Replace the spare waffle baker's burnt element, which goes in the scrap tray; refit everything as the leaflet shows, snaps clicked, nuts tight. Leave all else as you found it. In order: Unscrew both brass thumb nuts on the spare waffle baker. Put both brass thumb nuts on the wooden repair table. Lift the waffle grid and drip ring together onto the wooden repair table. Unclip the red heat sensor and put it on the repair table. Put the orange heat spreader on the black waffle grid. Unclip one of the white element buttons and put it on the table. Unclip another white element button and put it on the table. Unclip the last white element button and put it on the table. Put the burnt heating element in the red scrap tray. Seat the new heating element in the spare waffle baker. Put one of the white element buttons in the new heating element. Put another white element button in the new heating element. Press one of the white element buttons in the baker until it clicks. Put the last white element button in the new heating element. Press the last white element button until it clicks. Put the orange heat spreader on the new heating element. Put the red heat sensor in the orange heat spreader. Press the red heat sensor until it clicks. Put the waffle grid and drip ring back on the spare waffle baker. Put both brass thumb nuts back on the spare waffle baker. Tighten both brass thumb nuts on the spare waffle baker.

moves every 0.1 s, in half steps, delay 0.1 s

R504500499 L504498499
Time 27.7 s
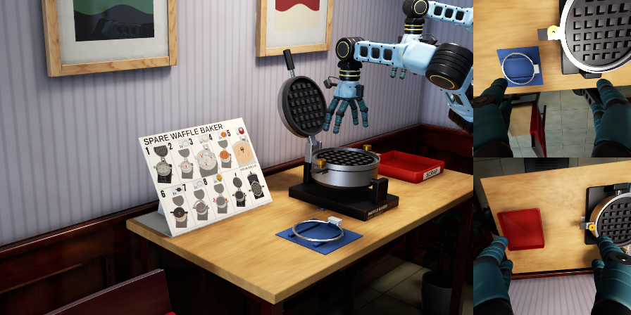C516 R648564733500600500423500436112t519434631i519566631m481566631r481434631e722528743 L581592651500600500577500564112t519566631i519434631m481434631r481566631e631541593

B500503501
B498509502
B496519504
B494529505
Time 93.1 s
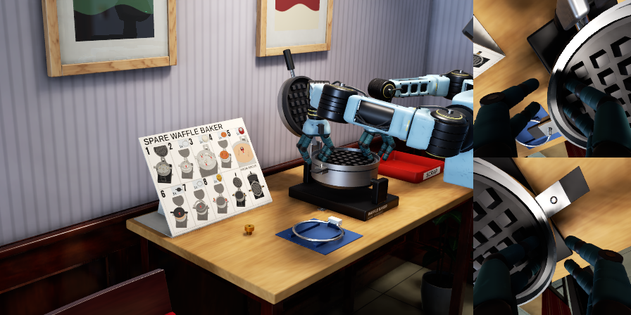C516 R616628697499600500598501522032t519476631i519524631m481525631r481476631e688573723 L564628685500600500597500522033t519524631i519475631m481475631r481523631e566568609

Rt500499500 Lr500503501
L500506497t500500501
Rt500504501i500494500m500495500r500504501 Lt500496501i500504500m500504500r500497501
hold
R501506499500498497500t500504500 L500506497500498503500t500495500i500504500m500504500r500496500
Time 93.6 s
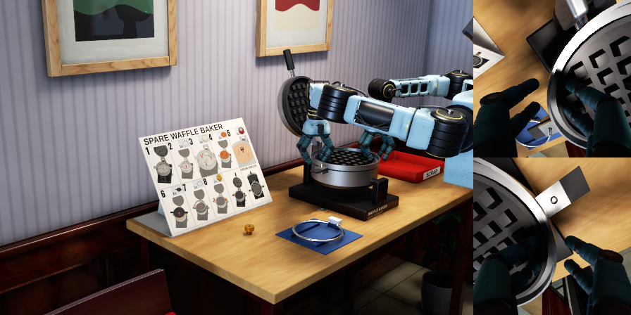C516 R616628697498600500598502522029t519477631i519522631m481523631r481476631e688573723 L564628685501600501598499521030t518523631i519477631m481476631r481522631e566568608

R501506499500500497500t500506500i500494500m500495500r500505500 Lt500494500i500504500m500504500r500495500
Rt500506500i500494500m500495500r500506500 L497508497499500501500i500504500m500504500r500495500
Rt499500500i500494500m500495500 Lt500494500i500504500m500504500
Ri500494500m500495500r500501500 Lt500499499i500504500m500504500r500495500
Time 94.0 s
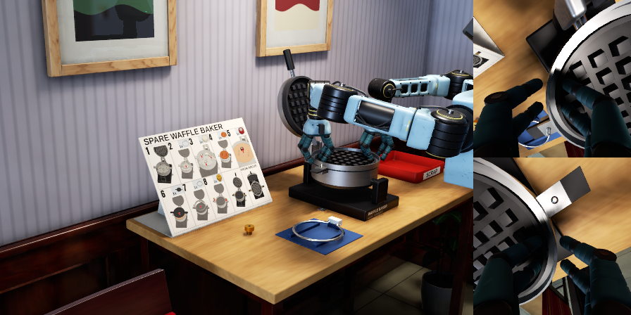C516 R615628697498600500598502522019t519481632i519516631m481518631r481479632e688573723 L564628685500600501598499522022t518519632i519481631m481481631r481519631e566568608

Ri500494500m500495500 Li500504501m500504501r500500499
Ri500494500m500495500 Li500504501m500504501
Ri500497500m500495500 Li500505500m500504500
Ri500500499m500495500 Lt500501501i500506500m500506500r500501501
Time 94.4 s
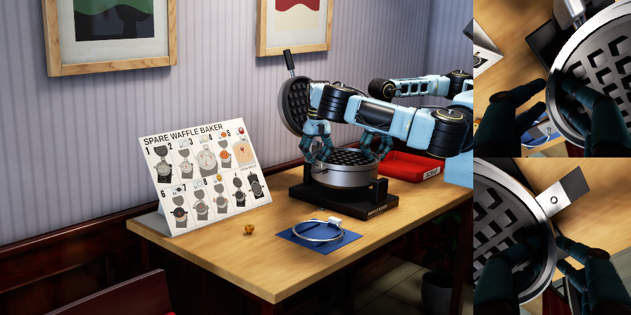C516 R616628697498600500598502522015t519479631i519511632m481512631r481479631e688573723 L564628685501600501598499521018t518519631i519485632m481485631r481519630e566569609

Rm500495500 Li500501500m500506500r500502501
Rt500506498i500489496m500492497r500510497 Li500502499m500501499r500501500
Rt500518493i500472485m500476486r500527488 Lt500488496i500518491m500517492r500483494
Rt500528486i500461472m500463472r500541475 Lt500477490i500534479m500532480r500467483
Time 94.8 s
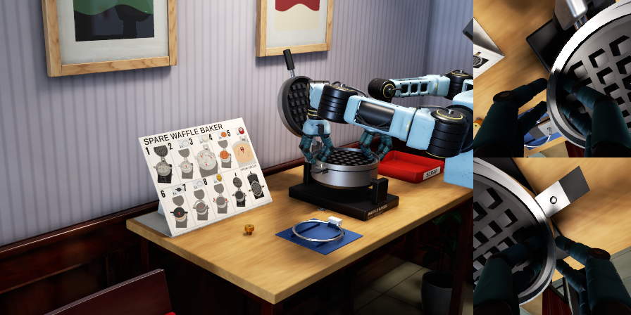C516 R616628697499600500598502522013t519480631i519509631m481510631r481479631e688573723 L564628685501600501598499521018t518520631i519487632m481487632r481521631e566568608

Rt500530484i500460467m500461468r500543472 Lt500470483i500542467m500541468r500458472
Rm500462469 Lt500471484i500541468m500540469r500459473
Rt500528485 Lt500472485
Lr500460474e499516501
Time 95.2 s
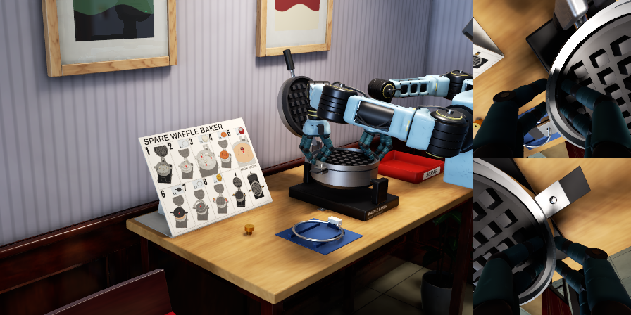C516 R616628697499600500598501522009t519482630i519508631m481508630r481481630e688573723 L564628685501600500598499521013t518518630i519489631m481489631r481518630e566569609

Le497528503
L499504499e496542501
R501500499 L499500499e497544503
R501486499e497488497 L499486499e497530503
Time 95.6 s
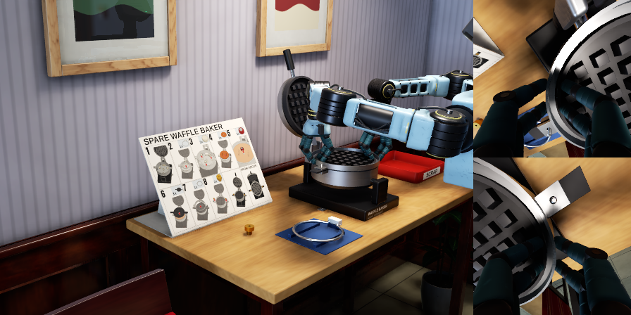C516 R616628697499600500598501522009t518482630i519508631m481508630r481481630e688573723 L564628685500600500598500521013t518518630i519489631m481489631r481518630e566573608

R501468499 L500468497e500510500
R503452500501498499500 L503450497501498501500
R511442506500494500500 L511440494501492501500
R531448520500482500500 L535446490501482501500
